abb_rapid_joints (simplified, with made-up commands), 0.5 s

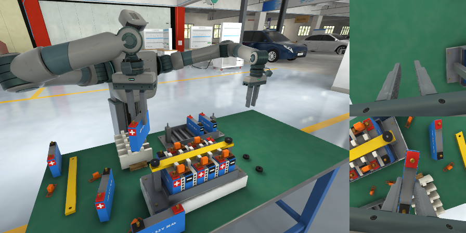R joints 104 48 -84 106 -76 103 -71, 566 -264 274, 0 0 -100, -74 -67 0, 27. L joints 112 54 -114 88 103 -84 16, 641 419 178, 0 0 -100, -27 -96 0, 32. Torso joints 656. Base. Camera 1059 -518 538, -69 59 -42, 65 76 -2
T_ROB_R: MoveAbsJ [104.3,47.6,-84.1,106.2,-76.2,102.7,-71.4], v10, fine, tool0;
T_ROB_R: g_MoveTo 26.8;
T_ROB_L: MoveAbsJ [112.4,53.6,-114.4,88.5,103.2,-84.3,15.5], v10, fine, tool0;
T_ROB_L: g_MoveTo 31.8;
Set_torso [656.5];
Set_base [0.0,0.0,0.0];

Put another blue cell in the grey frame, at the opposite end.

T_ROB_R: MoveAbsJ [107.1,35.6,-83.5,114.9,-70.5,98.4,-65.8], v300, fine, tool0;
T_ROB_R: g_MoveTo 0.4;
T_ROB_L: MoveAbsJ [112.3,53.6,-114.4,88.5,103.2,-84.2,15.5], v10, fine, tool0;
